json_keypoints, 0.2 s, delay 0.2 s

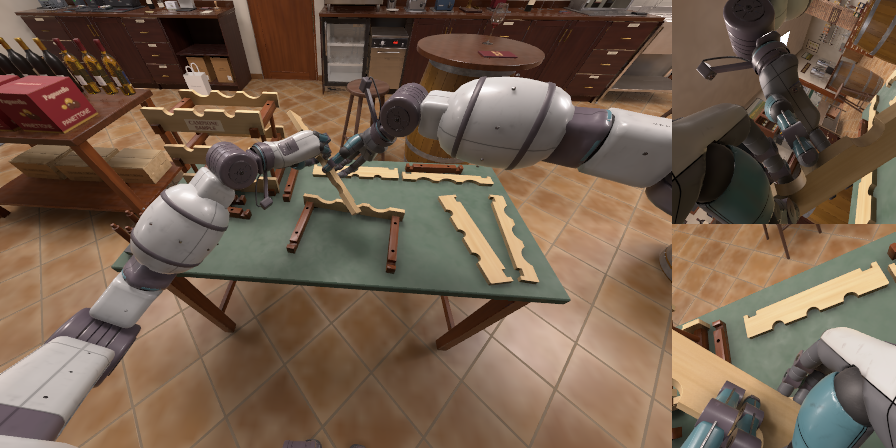R 753 57 192, -21 78 -59, 73 -28 -63, 61, tips 21 16 153, 30 97 155, 6 98 154. L 770 101 219, 73 -26 -63, -23 78 -58, 8, tips 21 -43 153, 29 -71 154, 5 -71 155. Base. Head 5 50. Camera 211 6 593, 64 5 -77, 8 -100 0
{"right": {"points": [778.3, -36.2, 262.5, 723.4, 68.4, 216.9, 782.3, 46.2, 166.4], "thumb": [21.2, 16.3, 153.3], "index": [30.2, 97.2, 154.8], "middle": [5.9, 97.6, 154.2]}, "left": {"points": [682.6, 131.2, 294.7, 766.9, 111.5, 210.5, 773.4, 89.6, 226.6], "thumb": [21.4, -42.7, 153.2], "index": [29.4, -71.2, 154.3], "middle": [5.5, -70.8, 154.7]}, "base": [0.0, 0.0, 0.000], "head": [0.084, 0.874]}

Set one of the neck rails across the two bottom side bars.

{"right": {"points": [778.2, -37.3, 263.3, 722.1, 67.9, 218.9, 783.8, 44.7, 166.2], "thumb": [21.1, 13.9, 152.9], "index": [30.2, 99.4, 154.8], "middle": [5.9, 99.5, 154.3]}, "left": {"points": [682.7, 131.2, 294.7, 767.8, 108.4, 212.7, 772.4, 92.7, 224.3], "thumb": [24.5, -70.8, 142.2], "index": [28.9, -54.5, 147.4], "middle": [6.1, -60.0, 150.3]}, "base": [-0.1, -0.1, 0.000], "head": [0.082, 0.873]}
